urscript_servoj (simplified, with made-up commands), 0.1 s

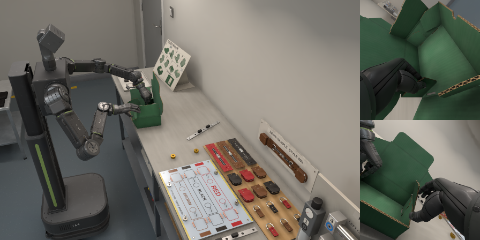R joints 22 37 -56 134 -29 -76 72, 478 -95 933, 64 9 -76, 77 -7 64, 48, tips 12 10 105, 18 71 106, 3 69 105, -11 70 102, -23 74 92. L joints 68 38 -77 85 80 -49 -32, 590 101 870, 20 7 -98, -33 94 0, 0, tips 13 -34 104, 14 -43 105, 5 -38 53, -9 -36 47, -18 -35 43. Torso joints 701. Base. Camera 275 -1713 1947, 24 80 -55, 96 -29 1
right: servoj([0.3879, 0.6533, -0.9737, 2.3438, -0.5028, -1.3238, 1.2607])
right: rq_move(103)
right: set_thumb([0.012, 0.010, 0.105])
right: set_index([0.018, 0.071, 0.106])
right: set_middle([0.003, 0.069, 0.105])
right: set_ring([-0.011, 0.070, 0.102])
right: set_little([-0.023, 0.074, 0.092])
left: servoj([1.1826, 0.6557, -1.3524, 1.4851, 1.4019, -0.8546, -0.5521])
left: rq_move(255)
left: set_thumb([0.013, -0.034, 0.104])
left: set_index([0.014, -0.043, 0.105])
left: set_middle([0.005, -0.038, 0.053])
left: set_ring([-0.009, -0.036, 0.047])
left: set_little([-0.018, -0.035, 0.043])
set_torso([0.701])
set_base([0.000, 0.000, 0.0000])

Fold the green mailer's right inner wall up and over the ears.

right: servoj([0.3563, 0.6169, -0.9432, 2.3570, -0.4993, -1.3647, 1.2156])
right: rq_move(80)
right: set_thumb([0.012, 0.005, 0.105])
right: set_index([0.018, 0.071, 0.105])
right: set_middle([0.003, 0.072, 0.105])
right: set_ring([-0.011, 0.073, 0.102])
right: set_little([-0.023, 0.075, 0.092])
left: servoj([1.1739, 0.6471, -1.3568, 1.4640, 1.4081, -0.8497, -0.5704])
left: set_thumb([0.017, -0.063, 0.089])
left: set_index([0.021, -0.012, 0.083])
set_base([0.000, 0.000, -0.0001])
